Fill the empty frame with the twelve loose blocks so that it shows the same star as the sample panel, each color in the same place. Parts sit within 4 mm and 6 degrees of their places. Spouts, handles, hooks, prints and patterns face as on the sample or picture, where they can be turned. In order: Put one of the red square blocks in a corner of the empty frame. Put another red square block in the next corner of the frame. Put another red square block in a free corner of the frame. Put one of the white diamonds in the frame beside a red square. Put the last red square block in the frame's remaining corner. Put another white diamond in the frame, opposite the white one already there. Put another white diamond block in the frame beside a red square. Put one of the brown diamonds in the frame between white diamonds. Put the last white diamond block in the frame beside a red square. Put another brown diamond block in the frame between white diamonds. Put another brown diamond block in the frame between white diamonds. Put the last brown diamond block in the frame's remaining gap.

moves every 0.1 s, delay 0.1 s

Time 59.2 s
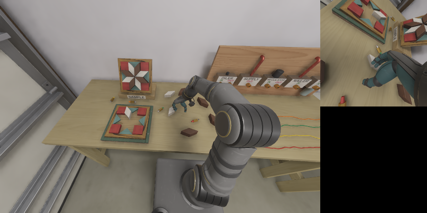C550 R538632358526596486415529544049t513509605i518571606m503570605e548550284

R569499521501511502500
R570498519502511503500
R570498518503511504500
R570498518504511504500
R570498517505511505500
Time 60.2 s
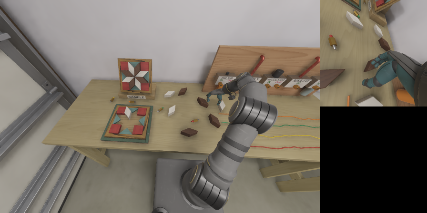C551 R590631368510599490429514569050t513508605i518571606m503571605e567564293

R557510513508509506500
R542514510507507504500
R527517506505506503500
R513515503
R505511501
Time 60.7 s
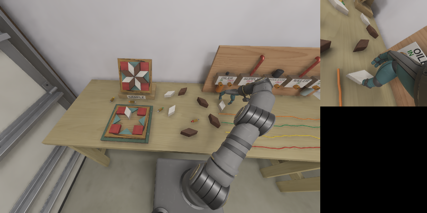C551 R611635374500600499437501578050t513508605i518571606m503571605e580578297

hold
R500503500
hold
hold
hold
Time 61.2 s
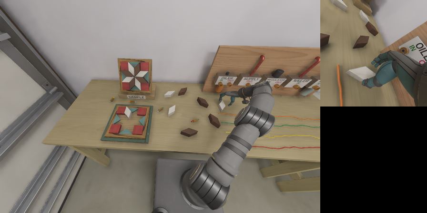C551 R613638374500600500438500579050t513508605i518571606m503571605e581580297

hold
hold
hold
R499499501
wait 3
R500501500500499500500
R500502500500497500500
R499505501500495500500
R499508502500492500500
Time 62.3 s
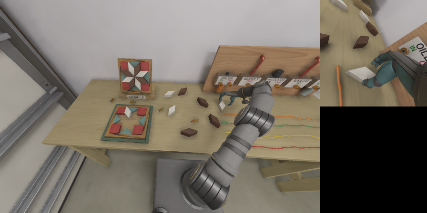C551 R613638374500600500437500578050t513508605i518571606m503571605e581580298

R499510503500490500500
R499512503500490500500
R500513503500492500500
R500515502t500502500i500499500m500497500
R500512501t500508500i500493500m500492500
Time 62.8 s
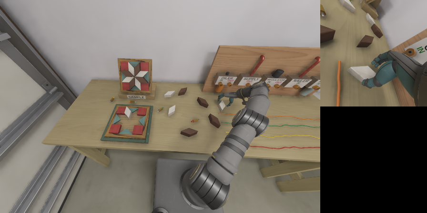C551 R612642375500600500428500570050t513508605i518571606m503571605e583586300

R500509500t500511500i500489500m500488500
Rt500511500i500489500m500489500
Rt500499500i500494500m501500500
Rt501504499i500497499m500499499
Rt501510498i500494498m500497498
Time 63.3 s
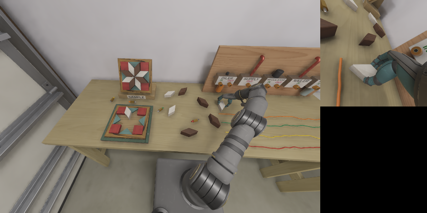C551 R612646376500600500427500569037t512513605i518563606m503563606e584588301

Rt501516497i500492498m500495499
Rt501514497
Rt501515497i500491498m500495499
R500499500
R500495500m500494499
R499487500
R497474499500498500500
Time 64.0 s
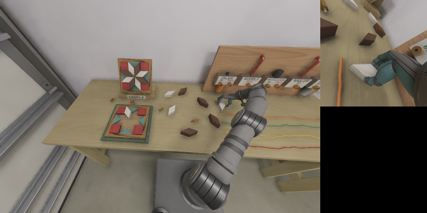C551 R612646375500600500427500569035t513515604i518562605m503563605e584588301

R491463498501497500500
R477458494501495500500
R460460489500493500500
R445470484500492500500e466446482
R436480482500491500500e462448479
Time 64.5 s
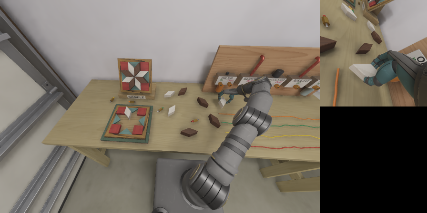C551 R606633374500600500424500565035t513515604i518562605m503563605e580579298

R432490480500491501500
R430495480499491501500
R430498480499491501500
R430499480499491500500
R430499480500491500500
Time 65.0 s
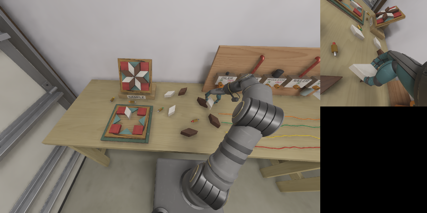C551 R580628366500600500417500555035t513515604i518562605m503563605e565561289

R431499480499492500500
R430498480499492501500
R431498480499492501500
R431498480500491501500
R431499481500491500500
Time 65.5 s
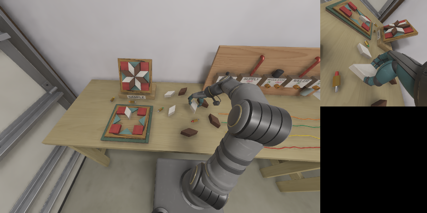C550 R555627363500600500412500547035t513515604i518562605m503563605e556552285

R431499481500491500500
R431499481500491500500
R431498480500491501500
R431498480500491501500
R431498481500492501500
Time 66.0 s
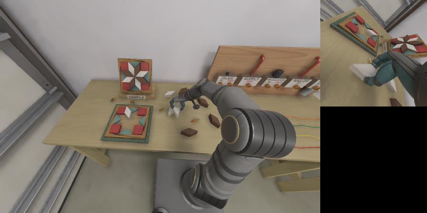C550 R527626356500600500406500535035t513515604i518562605m503563605e548549277

R431498481500492500500
R431499481500491500500
R432499480500491500500
R432498481500491501500
R432498481499492501500
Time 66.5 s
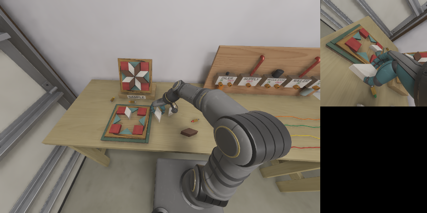C550 R498626348501600500403500523035t513515604i518562605m503563605e544548275

R431499481500492501500
R432501481500492500500
R436506482500492501500
R444510484500492501500t502514498i499491499m501494498
R459516489500494501500
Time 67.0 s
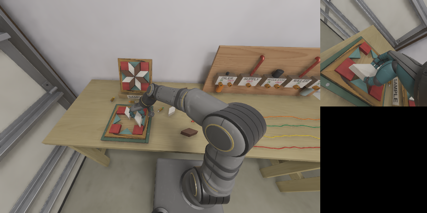C550 R470626340501600500401501512035t513515604i518562605m503563605e540550282

R475518493
R489516497500498500500
R497511499
R500505500
R501503500
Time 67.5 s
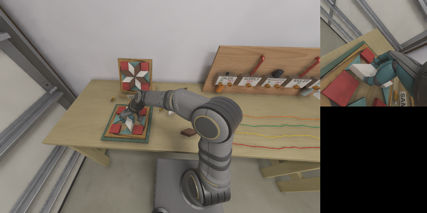C550 R459633336500600500400500506035t514514605i518562606m504562605e536553289

hold
hold
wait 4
R502499501t500515497
hold
hold
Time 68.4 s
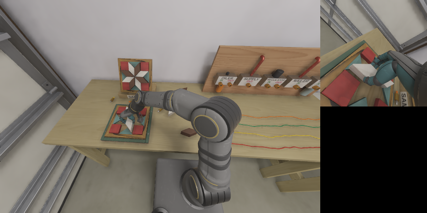C550 R459633336500600500400500506035t513514605i518562606m504562605e536553289

hold
R501502501
R501505502500499500500
R501508502
R501510502
R501512501
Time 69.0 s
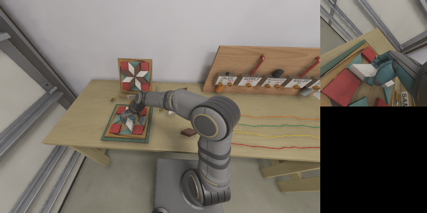C550 R459635337500600500400500505035t513514605i518562606m504562605e536554290

R501513500
R501510499
R502506497
hold
hold
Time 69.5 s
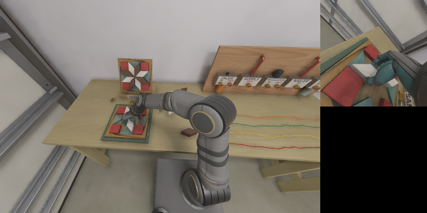C550 R459639337500600500400500505035t513514605i518562606m504562605e536555292

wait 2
R501500500t500507499i500495499m500497499
R501501500t501500500i500499500m500499500
Rt500499500i500501500m500501500
Rt500499500i500502500m500502500
Rt500499500i500503500m500503500
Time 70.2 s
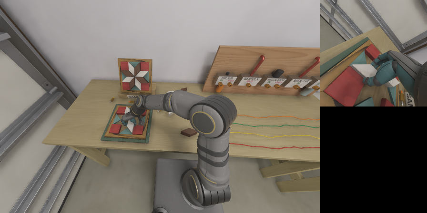C550 R459640336500600500400500505038t513512605i518563606m504563605e536555292

Rt500498500i500503500m500503500
R501494501t500495500i500507500m500506500
R503488502500502501500t499499500i500503500m500502500
R511480506500506501500t499497500i500504500m500504500
R523477511500511500500
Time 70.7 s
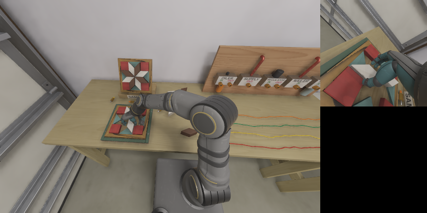C550 R459638336500600500400500506047t513509605i518569606m504568605e536554291

R538479519500516500500
R551484526500520500500
R559490531500523500500
R563494532500523500500
R564496533500524500500
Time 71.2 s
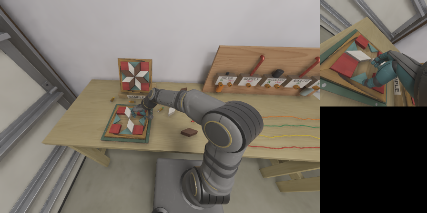C550 R476631345500600500405500530051t513508605i518571606m504571605e541550282

R564497532500523500500
R564497533500524500500
R564498532500524499500
R564499533500524499500
R563501532500523499500
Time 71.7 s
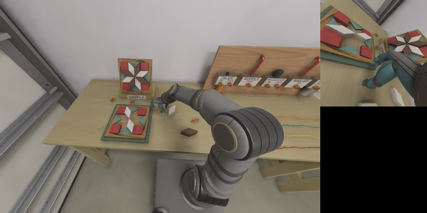C550 R502630359499600500420499560051t513507605i518571606m504571605e544549278

R559505530500522500500
R552509527500520500500
R538514520500516500500
R525517513500512500500
R512515506
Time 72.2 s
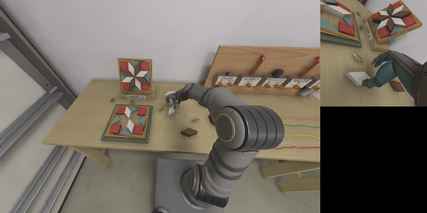C550 R523633369499600500440500580051t513507605i518571606m504571605e547549281

R506511502
R502506501
hold
hold
hold
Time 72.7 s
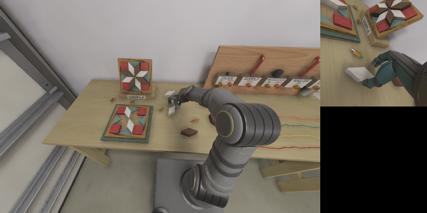C550 R525637370499600500444500583051t513507605i518571606m504571605e548550283

R500500500
hold
hold
R500501500
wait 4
R500502500
R500505500
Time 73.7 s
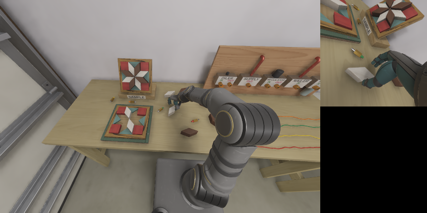C550 R525637370499600500444500583051t513507605i518571606m504571605e548550284

R500511499
R500516499
R500517499
R500516500500500499500t500503500i500499500m500497500
R501512500t500508500i500493500m500492500
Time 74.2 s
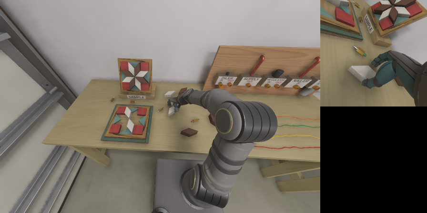C550 R525643370499600500444500583051t513508605i518571606m504571605e549551286

R501508500t500512500i500490500m500488500
R501505500t500511500i500489500m500489500
Rt500499500m499500500
Rt500503499i500497499m500499499
R501500500t501510498i500495498m500497498
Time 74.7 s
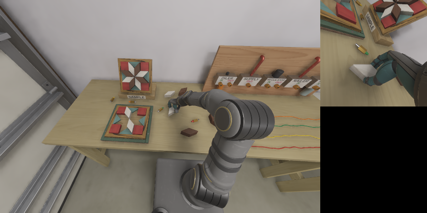C550 R525645370500600500444500583038t512513605i518562606m503563606e550552287

R501494500t501516497i500492498m500495499
R500486500500501500500
R497472500500504500500t501515497i499491498m500495499
R490462497500508500500
R475457493500513500500
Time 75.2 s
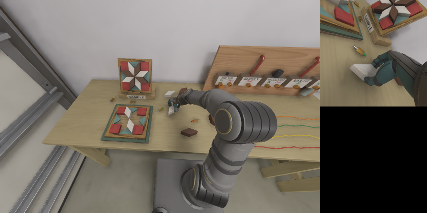C550 R525640370500600500445500584035t513515604i518563605m503563605e549551285

R458460487500517500500
R443470483500519500500
R434481480500520501500
R431489479500520501500
R430494479500521501500
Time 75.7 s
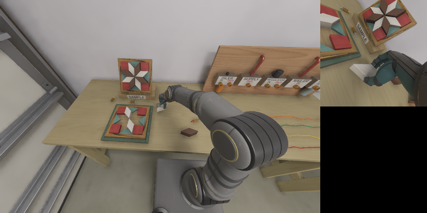C550 R508628365501600499464501593035t513515604i517563605m503563605e542548274

R430496479501521500500
R430498480501521500500
R434503481501520501500
R441508483501518501500
R457515487501515501500
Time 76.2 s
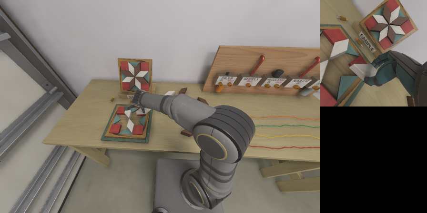C550 R477627355501600500494501600035t513515604i517563605m503563605e535549278

R473519492501510501500
R488517496500506501500
R496511499
R500506500
hold
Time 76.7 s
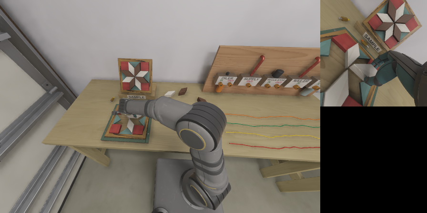C550 R467633352500600500506500600035t513515604i517563605m503563605e527553284

R502501500500500500500
hold
hold
R501499501
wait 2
R501502501500500499500t500514497m500494498
R500505501500499498500
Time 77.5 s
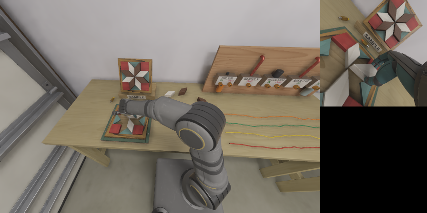C550 R467634352500600500506500600035t513515604i517563605m503563605e526553284

R500508501
R501510501
R501512500
R502513500
R502511501
